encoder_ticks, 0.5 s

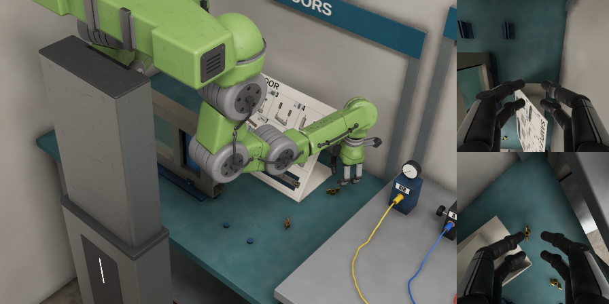R joints 10 -11 66 37 153 108 -104, 524 -246 859, 7 12 -99, -52 -84 -14, 25, tips 18 -20 147, 18 21 147, -18 21 146, -18 -20 146. L joints 20 9 77 32 70 -160 -130, 536 365 1078, 0 0 -100, 100 -1 0, 25, tips 18 20 147, 18 -21 146, -18 -20 146, -18 21 147. Torso joints 782. Base. Camera -745 -938 2121, 57 51 -64, 67 -74 1
2167,1917,2802,2469,3787,3277,870,25,18,-20,147,18,21,147,-18,21,146,-18,-20,146,2278,2145,2923,2408,2849,227,569,25,18,20,147,18,-21,146,-18,-20,146,-18,21,147,782,0,0,2048

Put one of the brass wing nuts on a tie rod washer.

2147,1936,2726,2474,3852,3186,924,25,19,-21,147,18,21,147,-18,21,146,-18,-20,146,2278,2145,2923,2407,2849,227,569,25,18,20,147,18,-21,146,-18,-21,146,-18,21,146,782,0,0,2048
